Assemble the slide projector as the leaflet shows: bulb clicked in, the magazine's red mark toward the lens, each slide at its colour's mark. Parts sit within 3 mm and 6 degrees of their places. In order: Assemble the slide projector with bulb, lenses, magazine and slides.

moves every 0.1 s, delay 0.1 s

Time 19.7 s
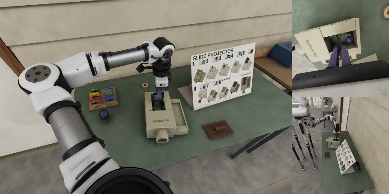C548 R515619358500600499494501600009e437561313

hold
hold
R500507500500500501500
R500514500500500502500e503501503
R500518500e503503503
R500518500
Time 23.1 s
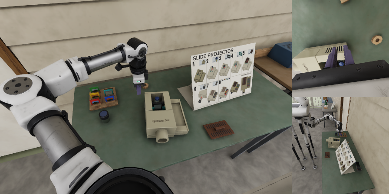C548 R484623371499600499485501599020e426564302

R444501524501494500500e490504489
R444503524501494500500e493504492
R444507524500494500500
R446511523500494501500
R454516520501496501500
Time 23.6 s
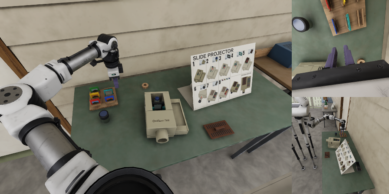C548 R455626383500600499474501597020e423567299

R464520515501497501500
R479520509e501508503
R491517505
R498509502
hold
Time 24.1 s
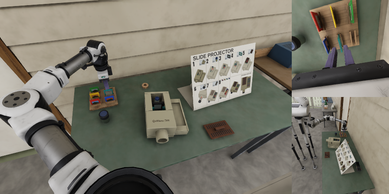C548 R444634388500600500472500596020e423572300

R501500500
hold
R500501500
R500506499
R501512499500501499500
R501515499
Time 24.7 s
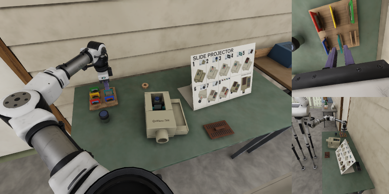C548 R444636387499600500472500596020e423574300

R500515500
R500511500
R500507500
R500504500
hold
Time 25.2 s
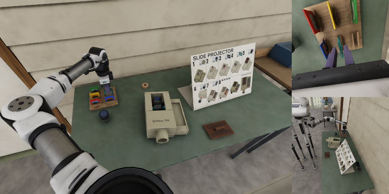C548 R444642387500600500472500596020e423577300

hold
R500500500500500500480
hold
hold
hold
hold
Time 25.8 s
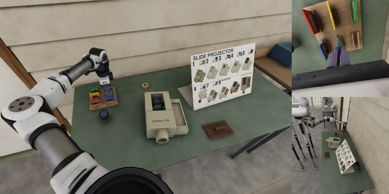C548 R444642387500600500472500596004e423577300

hold
hold
hold
R500488500
R502474499e500485499
R507458496500501500500e500474497
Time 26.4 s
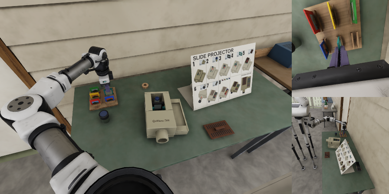C548 R445639387500600500472500596004e423576300

R515449492500502500500
R528452485500504500500
R540461479499505500500
R549473475499505500500e502481497
R553482473499505500500e503484499
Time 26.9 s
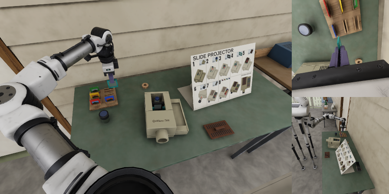C548 R458616380500600500478500598004e422564297

R555490471499505499500e504490502
R556495471499505499500e506492505
R557499470500505499500
R557501470500505500500
R557502470499505499500e514495515
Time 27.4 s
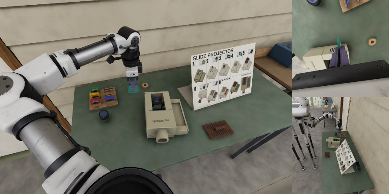C548 R490613363499600500488500599004e426557300

R556504471499505499500
R551508474500504499500
R543511477500503500500
R529513485
R516513492
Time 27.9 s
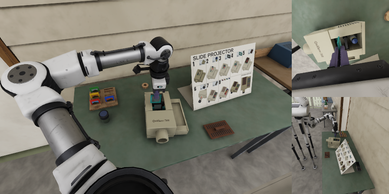C548 R514617351499600500494500600004e434557309

R506508497e501501502
R501503499
hold
hold
R500507500
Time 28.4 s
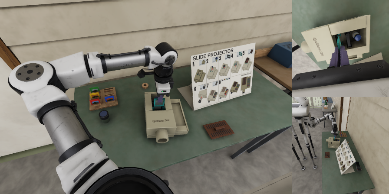C548 R515619350499600500494500600004e435558310

R500514500499501500500
R500518500
R500518500
R500519499
R500519499e499507501
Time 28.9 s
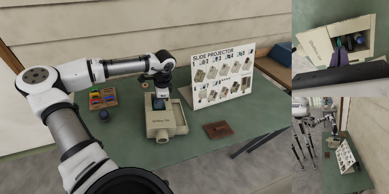C548 R515628350499600499495501600004e435563311

R500519499e499506501
R500517499e500508502
R500514499e499506501
R500510499
hold
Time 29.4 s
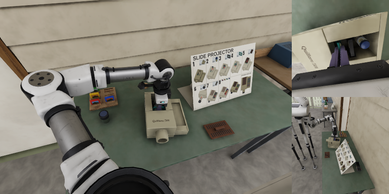C548 R515636350499600499494501600004e435565312

hold
hold
R500500499500500500510
R500500499500500500508
hold
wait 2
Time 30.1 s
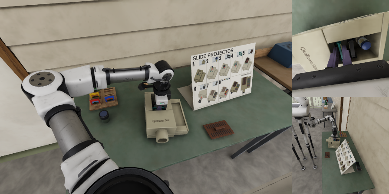C548 R515637350499600499494501600012e435566312

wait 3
R500489500
R502478500500500500516
R511473497
R523476495e516486510
R541482490500498500500e528487519
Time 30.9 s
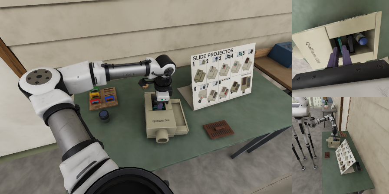C548 R518628349499600499494500600021e438561313

R555489487500496500500e539490526
R563494485500496500500e548494529
R564497484500496499500e552496527
R563499483500495499500e554498524
R563501484500495500500e556499521
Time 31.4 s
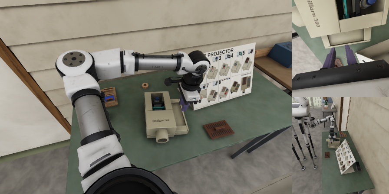C548 R548623342500600500488500599028e463557327

R563505485500495500500e558500517
R562510485500495499500e559504513
R559518485500496499500e557510510
R555526486501496499500e554515507
R542535489501496499500e544518504
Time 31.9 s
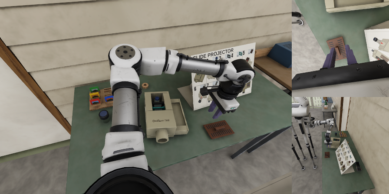C548 R580629334499600499479501598028e494561334

R528539493
R513533497500499499500
R505523498
R500512500
hold
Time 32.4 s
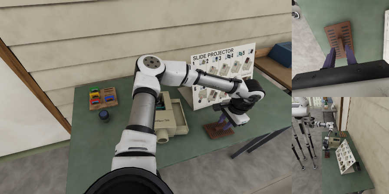C548 R591644332500600500476500597028e502569335

R500500500500500500500
hold
R500501500
R500506502
R500512503
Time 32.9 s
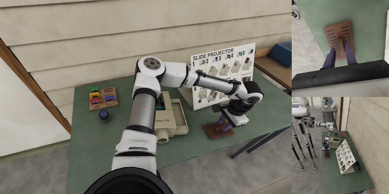C548 R591645332500600500476500597028e502570335

R500515502
R500515500e503503500
R500511500e502502500
R500507500
R500504500
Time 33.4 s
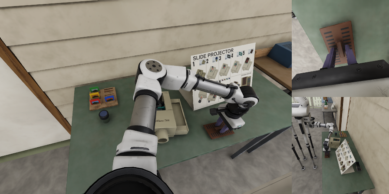C548 R591652332500600500476500597028e503573335

hold
R500500500
R500500500500500500472
hold
hold
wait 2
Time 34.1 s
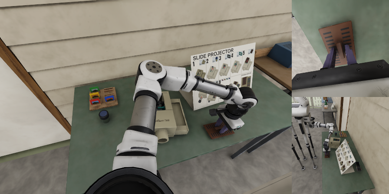C548 R591652332500600500476500597013e503573335

hold
hold
hold
R499488500
R498475501500502500500
R493461503500510500500e488480499
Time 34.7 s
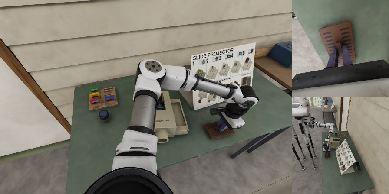C548 R590648333500600500477500597013e502571335

R485453506500519500500e482475498
R474453510500527500500e471476497
R465461512500532501500e464484497
R458471515500534501500e458490496
R454479517500534501500e454494494
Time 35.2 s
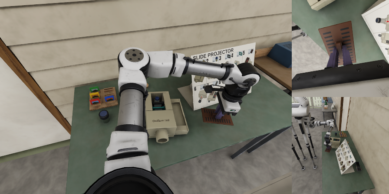C548 R578628337500600500519500598013e491562334

R450487518500534500500e453500492
R449492518500534500500e453503490
R448496518500534501500e454505488
R448498518500534501500e457506486
R448499518500534501500e456507483
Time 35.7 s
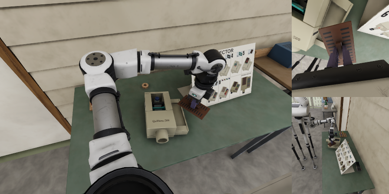C548 R549622347500600500577500564013e461563328

R448500518500534500500e460509482
R449500518500534500500e461508480
R450500518500532501500e465507480
R454500516500524501500e470507481
R460501514500516500500e476505483
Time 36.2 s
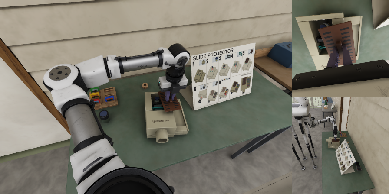C548 R525622355500600500599500516013e444566319

R473502509500508500500
R485502505
hold
R499500501
hold
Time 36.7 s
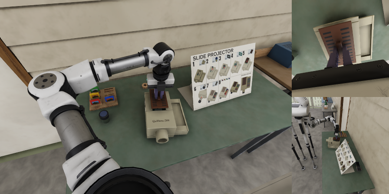C548 R515623359500600500600500506013e437568314

R500500500
hold
R500504500
R500508500499500500500
R500510500
R500510500
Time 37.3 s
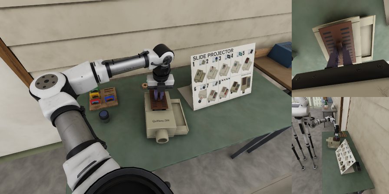C548 R514626359500600499600500506013e437570314

R500509500
R500507500
R500504500
hold
hold
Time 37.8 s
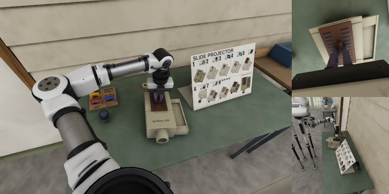C548 R514629359500600499600500506013e437571314

hold
R500500500500501500510
hold
hold
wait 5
R500491500
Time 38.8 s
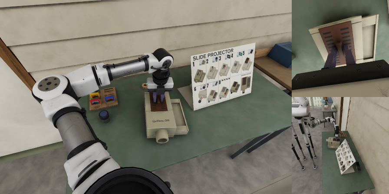C548 R515629359500600499600500505023e437571314

R500480500e501487499
R500471500e502483499
R500467500e501483498
R500473500499499500500e502487499
R500482500
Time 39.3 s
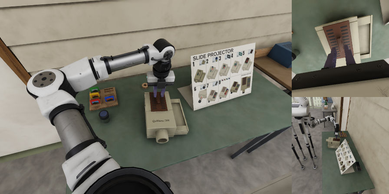C548 R515618359500600499600500505023e437565314

R500491500
hold
hold
hold
B499502500
B496507500
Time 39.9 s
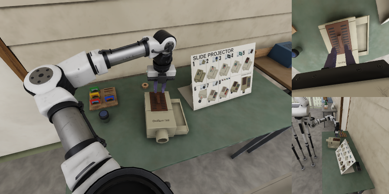C548 R514613359500600498600500506023e437563313

B491514500
B486521500
B481528500
B478533500
B476537500
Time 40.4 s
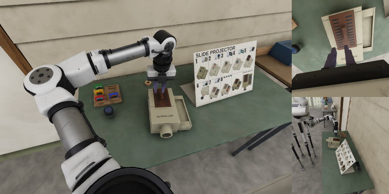C548 R514613359500600498600500506023e436563312

B475540500
B474541500
B474540500
B475538499
B477535499
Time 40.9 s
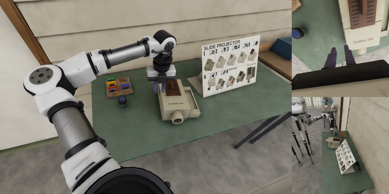C548 R515613359500600498600500506023e436563312

B480531500
B484525500
B488518500
B493511500
hold
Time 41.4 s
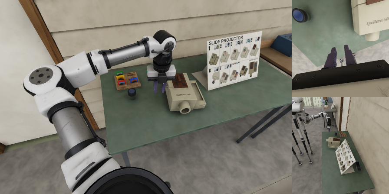C548 R515613359500600498600500506023e437563313

hold
hold
hold
hold
hold
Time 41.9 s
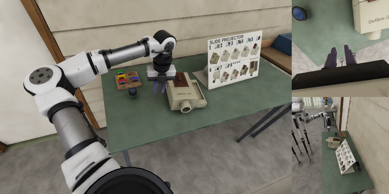C548 R514613359500600498600500506023e437563314

hold
R492500506500498499540
R484500513499494497540
R477501520497485493540
R473502523496476488540e482514486
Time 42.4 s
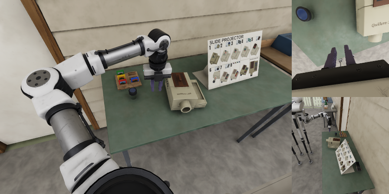C548 R509613363505600496599496516025e434566312

R471503525494471486539e481515484
R471505524492470486500
R472506524490470486500
R472508524488471487500
R473511524487471487500e496519497
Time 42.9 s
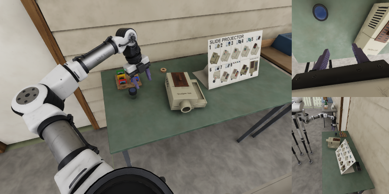C548 R494615376533594491572480566064e427575306

R474514523485472487500e498517498
R476519520484473488500e501520501
R480524518483474489500e503523502
R485528514484478490500e504522502
R490529509486483492500e505521503
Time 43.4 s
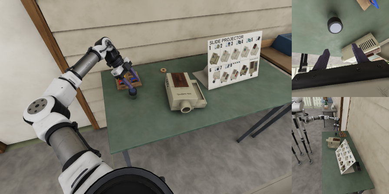C548 R482626386558580487530494595064e428586306

R495524505492490495500e503514501
R499518502497496498500e502511500
R500509500
hold
hold
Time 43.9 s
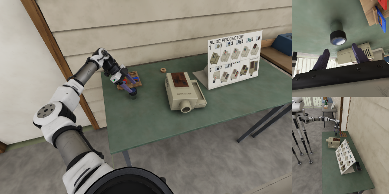C548 R481634388563576487521500598064e429592306

R500507499
R500514499
R501519499
R501518500
R500514500
R500509500
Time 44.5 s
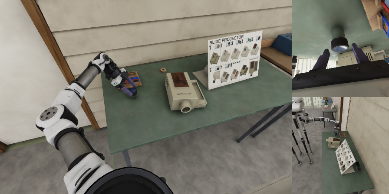C548 R481641387563576487521500598064e430596306

hold
R500501500
R499500500500500500460
R499500500500500500460
R500500500500500500460
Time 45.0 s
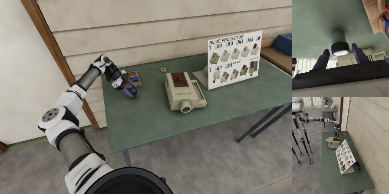C548 R481643387563576487521500598064e430597306

hold
hold
R500500500500500500460
R500500500500500500490
R500500500500500500490
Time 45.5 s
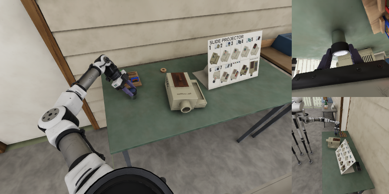C548 R481643387563576487521500598046e430597306

R500500500500500500490
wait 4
R500487500e497489499
R502473498502501501500
R508459490508503503500
R516455480514506505500
R523464469520510507500e474481470
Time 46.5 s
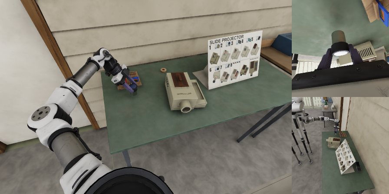C548 R485629383559581493525490596046e424589301

R529478462524512509500e475486467
R533490458525513511500e479490469
R536496458525514512500e485489476
R538499458525515514500
R540499460524515515500
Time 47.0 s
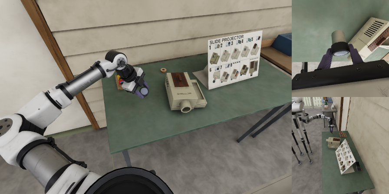C548 R502623362541589520552459575046e415582287

R543498463523515516500e503475507
R545499466522515517500e514469522
R547499468521514518500
R548499471520514519500
R550498474519513521500
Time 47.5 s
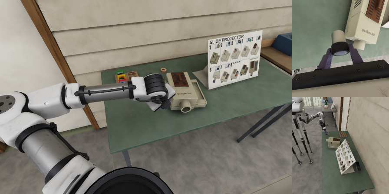C548 R525623345520586547582459540046e425566301

R551499476519513522500
R550500478518512522500
R547503480516511522500
R537509485513509519500
R524517490510507515500
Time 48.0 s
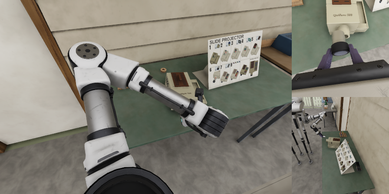C548 R550624335501572570598487512046e471553329

R510530496508505511500
R502539501506504509500e536516510
R499533505503502506500e522514506
R499520507501501503500
R500509505
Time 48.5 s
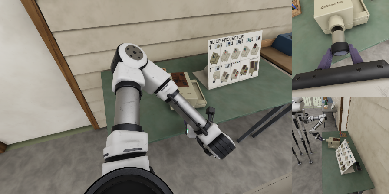C548 R552639336496565576600500506046e487559333

R500503502
hold
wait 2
R500500502501500500500
R499500504
R499501505501499500500
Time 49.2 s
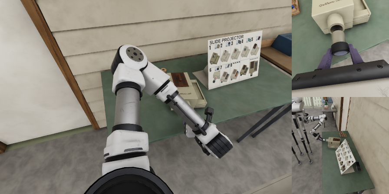C548 R552640337496565576600500506046e487559333

R499501506
R500501506
R499500506
R499500505501500500500
R499501505
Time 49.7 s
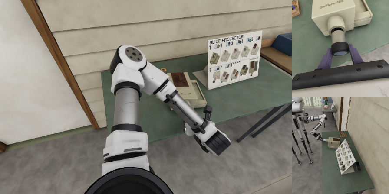C548 R552641340495564577600500507046e486559333

R500501505
R500500506
R500499506
R500499505
R500499505
